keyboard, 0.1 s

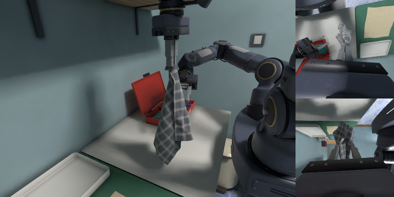R 123 238 595, -26 50 -82, 95 0 -30, 38. L 66 74 479, 0 100 0, -69 1 -73, 3. Base. Camera 451, -1 36 93, 100 4 0

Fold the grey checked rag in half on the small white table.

L> z3
